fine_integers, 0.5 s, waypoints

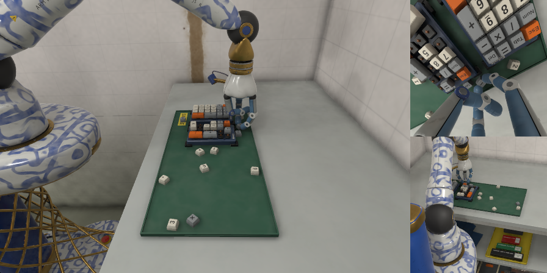R 623 105 31, 0 -2 -100, 91 42 -1, 24, tips 0 29 103, 14 8 148, -14 7 147. Base. Camera 554 -497 372, -4 84 -54, 100 3 -3
62322,10523,3053,16858,26398,-229,2437,0,2866,10265,1400,766,14776,-1426,709,14750,0,0,0

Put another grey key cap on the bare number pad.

62249,3972,3713,16876,26432,-245,2218,0,2865,10261,1271,750,14712,-1352,668,14666,3,2,0
